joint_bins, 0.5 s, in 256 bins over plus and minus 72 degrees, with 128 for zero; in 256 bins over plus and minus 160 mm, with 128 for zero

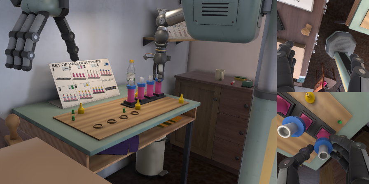R joints 79 75 -100 88 -69 -3 163, 447 -534 116, 0 -1 -100, 50 -87 1, 42, tips 0 -30 145, 23 24 146, 0 30 147, -23 23 146. L joints 157 74 -146 141 -84 17 -120, 333 353 323, 0 0 -100, 0 -100 0, 126, tips 0 76 145, 23 -74 147, 0 -74 147, -23 -74 147. Torso joints 711. Base. Camera -74 724 398, 44 -86 -26, -88 -47 5

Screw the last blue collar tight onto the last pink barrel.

128 128 127 128 128 128 92 97 128 127 128 128 132 128 128 128 128 128 133 128 128 128 128 128 128 128 128 255 128 128 128 128 128 128 128 128 128 128 128 128 128 128 128 128
